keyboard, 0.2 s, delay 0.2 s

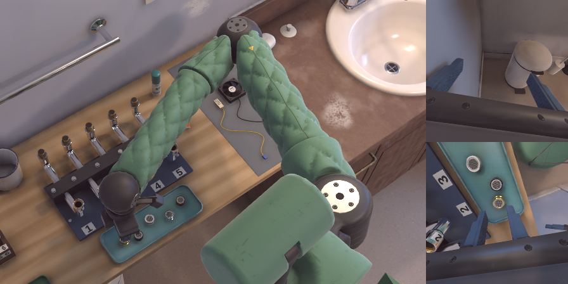R -136 1564 679, -2 100 1, 42 2 -91, 33. L -335 1791 368, -45 53 72, 87 8 48, 110. Camera 2453, 5 86 51, 100 -5 0

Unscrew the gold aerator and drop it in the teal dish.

R> d4 r34 w17 i2 j6 z40
